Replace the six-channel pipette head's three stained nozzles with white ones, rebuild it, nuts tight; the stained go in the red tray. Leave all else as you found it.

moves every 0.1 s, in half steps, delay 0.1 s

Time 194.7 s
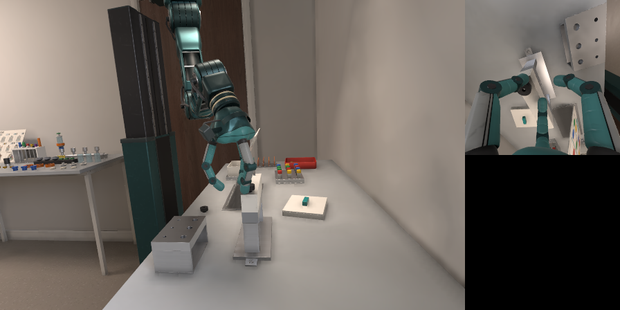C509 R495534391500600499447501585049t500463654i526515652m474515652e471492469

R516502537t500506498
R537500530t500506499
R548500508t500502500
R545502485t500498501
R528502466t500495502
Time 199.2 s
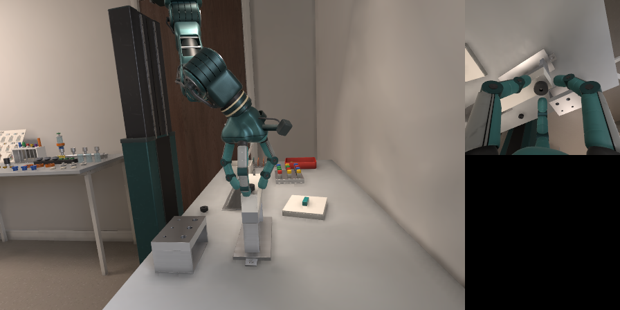C509 R504535385500600500413500450045t500469653i526515652m473515652e475470441

R502498501500486500500
R501500503500506500500
hold
hold
hold
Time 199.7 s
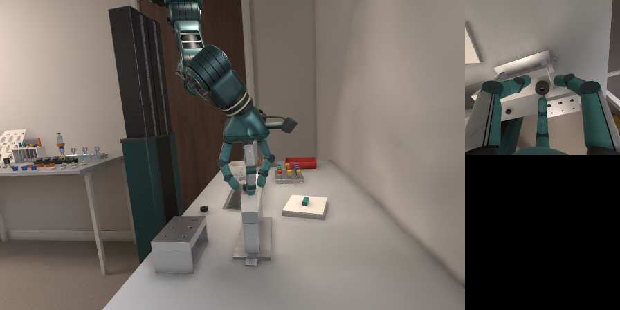C509 R504535385500600500416500446045t500469653i526515652m473515652e476469440

Rt500503500i498499500m502499500
R500500500500502500500t500509500i493496500m507496500
Rt500512500i490494500m510494500
Rt500512500i490494500m510494500
Rt500511500i490494500m510494500
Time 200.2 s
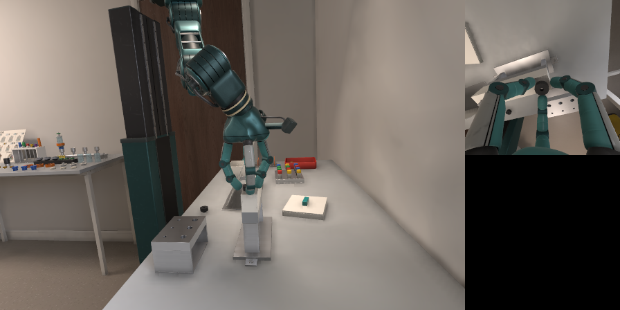C509 R504535385500600500415500447024t500480653i518510652m482510652e476469440

Rt500504498i496498498m504498498
Rt500515491i483490489m518489488
R499502497500506500500t500526482i470483475m531482474
R499500497500538500500t500525485i473484479m529483478
R499498497499574502500t500522487i477487483m525485482
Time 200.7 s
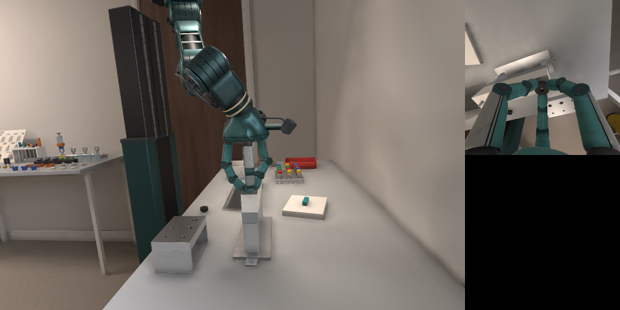C509 R504535385500600501410500456017t500482652i513508650m485509651e475471441

R500496500497594501500t500525485i475485481m528484479
R501498498498598499500t500524486i476486483m526485481
R501498498498598499500t500522488i478487485m524485483
R501496498500590500500
R501496498498556499500t500525485i474485481m528483479
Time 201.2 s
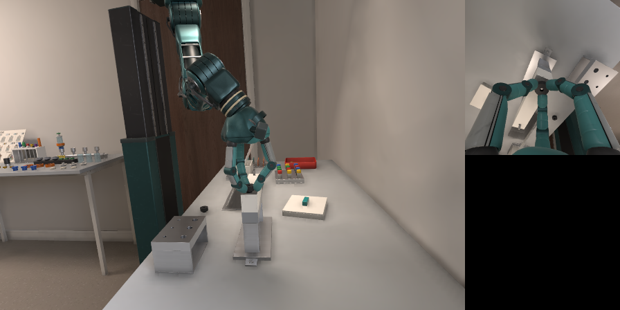C509 R504535385500600501409500541017t500482652i514508651m485509651e473484456

R502496497497520501500t500524486i475485482m527484480
Ri474485481m528483479
R502496497500500500500t500527483i471483477m531481475
Rt500530480i468481473m534479471
R501496496500504500500m534479471
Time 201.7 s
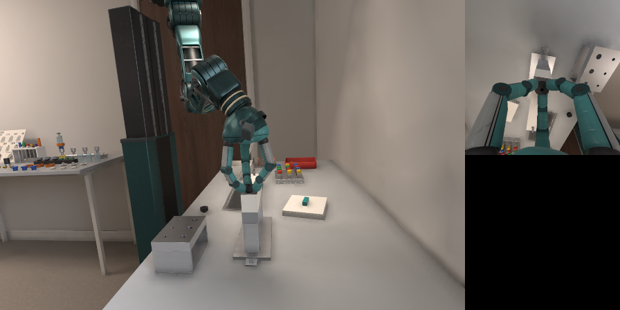C509 R504535385500600500413500549017t500483651i514508650m485509651e473485458

R501496496500526500500m534479471
R501496498499552502500m534479471
R499496497499566502500
R501496496500564500500
R501496496500540500500i468481473m534479471
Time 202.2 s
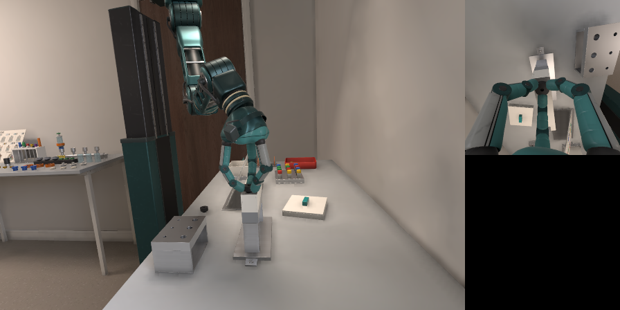C509 R504535385500600501442500581017t500483651i514508651m485509651e475488462

Rt500529481m534479470
Ri467480472m534479471
Rt500528482i467480472m533479471
R500500500500500500500
hold
hold
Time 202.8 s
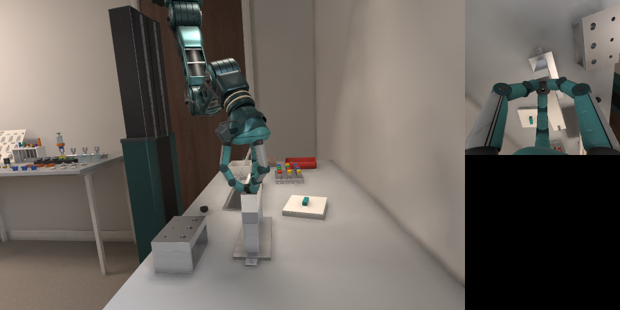C509 R504535385500600500447500585016t500484651i515509651m485508650e475488462

hold
R500500500
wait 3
Rt500526483i467481473m532481473
R498498499t500513494i482490490m517490490
R497496498500498500500t500499500i499500500m501500500
Ri501500500m499500500
R498498499500492500500t500499500i501501500m499500500
R498500499502454501500t500499499i501501499m500500499
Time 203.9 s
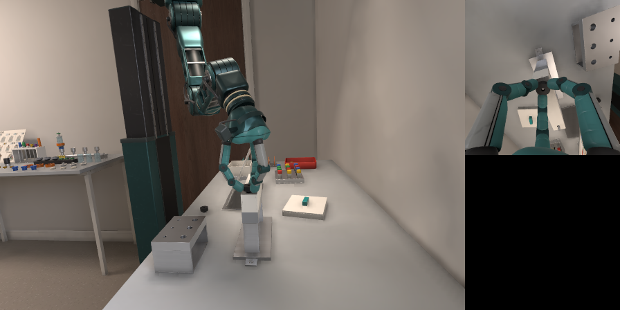C509 R504535385501600500446501584021t500482651i517510652m482510652e475488462

R497500501502414501500t500497500i502501500m499501499
R497500501500394500500i502501500
R500500500500390500500t500498500
R500500500501388498500
R500500500501388498500
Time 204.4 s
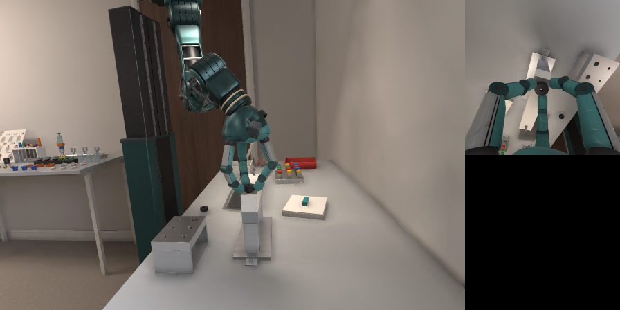C509 R504535385499600500402499518026t500479651i519511651m481511651e473480451

R500500500500390500500t500499500i501501500
R502500501500398500500m499500500
R502498501501440498500
R500498500501486498500t500499500
Rt500498501i501501501m499501501
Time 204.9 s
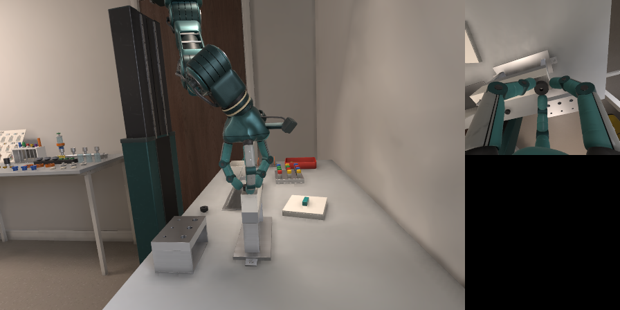C509 R504535385500600500417500444028t500478651i520511651m480511651e476469439

R500500500500504500500t500498501m498501501
Rt500498501i502501501
hold
Rt500501501i498499500m501499501
R500500500500502500500t500507501i493496500m506496501
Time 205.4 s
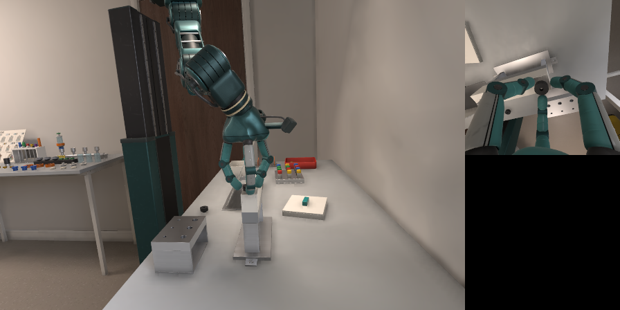C509 R504535385500600500416500446032t500476652i521512652m479512652e476469439

Rt500512500i490494500m510494500
R499500502t500504498i495497498m505497498
Rt500513492i484491490m517490489
Rt500525484i472484478m530482476
R500498500500508500500t500528482i469482474m533481473
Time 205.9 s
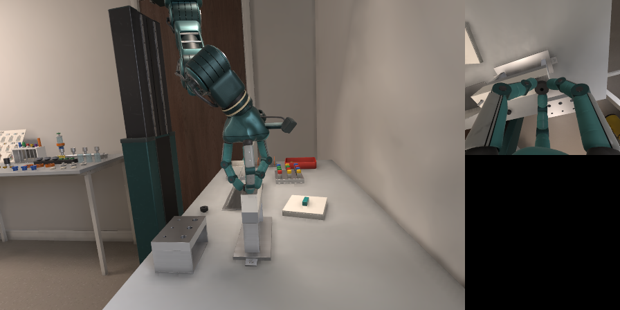C509 R504535385500600500416500446019t500481652i514508651m484509652e476469440

R501498498499540502500t500522488i476486483m526485482
R499496497499574502500t500524486i473484479m529483478
R498496499500592500500t500527484i470482476m532481474
R498498499498598499500t500529482i467481472m535479470
R499498502498600499500m536479469
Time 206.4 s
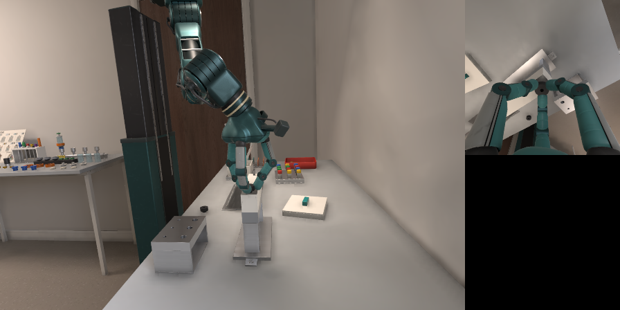C509 R504535385500600500400500497016t500483651i512507650m484509651e473480450

R501496503498592499500i469482473
R501496503498558499500
hold
hold
R503496502500502500500
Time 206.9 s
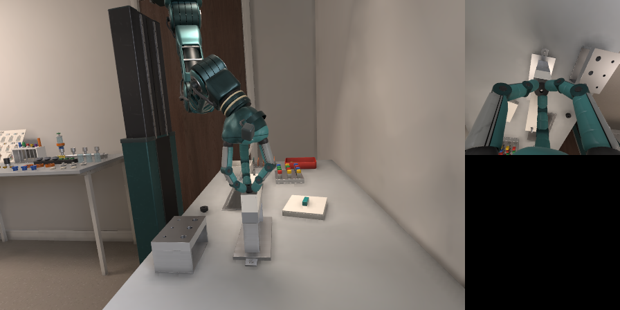C509 R504535384500600500412500548016t500484651i512507650m483510651e473485457

hold
hold
R502496504499530502500
R502496504499558502500
R502496504500570500500i469483474m537478469
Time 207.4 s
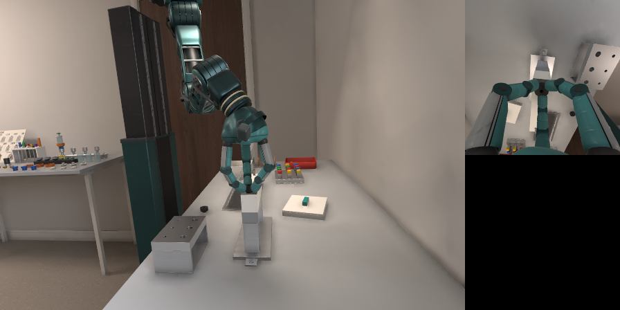C509 R503535385500600500423500564016t500484650i512507650m483510651e474486460

R503496502500566500500
R503496502500544500500i469483474
Ri469484474
Ri468484474m537478468
Rt499526483i468484474m538478468
